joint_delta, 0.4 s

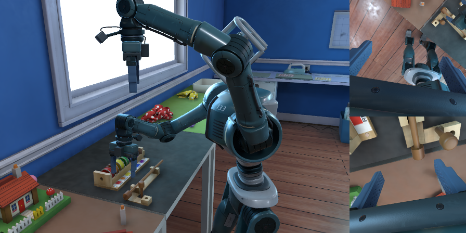R joints 57 4 -47 83 49 -108 173, 502 7 123, 7 16 -99, -89 45 1, 82. L joints 159 24 -137 65 -33 110 -155, 420 234 531, 0 0 -100, 0 -100 0, 110. Torso joints 481. Base. Camera 356 1055 694, -6 -95 -31, -100 7 -1

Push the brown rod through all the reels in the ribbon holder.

R507417446357445510488500 L500501500500500500500500 B500500500
